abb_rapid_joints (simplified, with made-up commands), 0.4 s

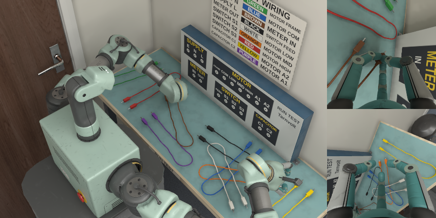R joints 102 77 -103 132 78 -82 -89, 489 -372 200, 64 -6 -77, -76 6 -64, 30, tips 0 -23 146, 20 11 146, -20 11 147. L joints 84 31 -112 101 80 -115 -13, 580 273 50, 47 54 -70, 47 52 72, 3, tips 0 6 141, 11 -2 144, -11 -2 144. Torso joints 395. Base. Camera -261 -752 1411, 40 54 -75, 78 -62 -3
T_ROB_R: MoveAbsJ [102.0,77.3,-103.0,132.4,77.6,-81.6,-89.0], v10, fine, tool0;
T_ROB_R: g_MoveTo 30.1;
T_ROB_R: Set_thumb [0.0,-23.4,146.3];
T_ROB_R: Set_index [19.8,11.3,146.5];
T_ROB_R: Set_middle [-19.8,11.5,146.6];
T_ROB_L: MoveAbsJ [83.8,31.0,-112.3,101.2,79.7,-115.3,-12.9], v10, fine, tool0;
T_ROB_L: g_MoveTo 2.7;
T_ROB_L: Set_thumb [0.0,5.6,141.1];
T_ROB_L: Set_index [10.8,-2.1,144.2];
T_ROB_L: Set_middle [-11.3,-2.1,144.4];
Set_torso [395.4];
Set_base [0.0,0.0,0.0];

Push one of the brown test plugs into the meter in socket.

T_ROB_R: MoveAbsJ [102.0,77.2,-103.0,132.2,77.6,-81.5,-89.2], v10, fine, tool0;
T_ROB_R: g_MoveTo 30.0;
T_ROB_R: Set_thumb [0.0,-23.3,146.3];
T_ROB_R: Set_index [19.8,11.1,146.2];
T_ROB_R: Set_middle [-20.4,11.1,146.3];
T_ROB_L: MoveAbsJ [84.9,48.2,-110.6,115.0,50.1,-86.5,-52.4], v200, fine, tool0;
T_ROB_L: g_MoveTo 26.4;
T_ROB_L: Set_thumb [0.0,-9.9,130.5];
T_ROB_L: Set_index [-25.2,10.9,113.2];
T_ROB_L: Set_middle [24.6,11.1,113.4];
Set_base [0.0,0.1,0.0];
